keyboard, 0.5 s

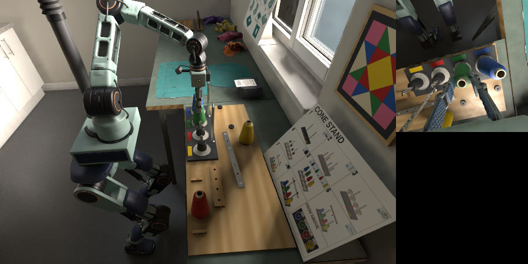R -17 597 837, -1 100 -1, -6 1 100, 42. Base. Camera 727, -2 67 74, 100 3 0

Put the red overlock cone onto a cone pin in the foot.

> r7 z19
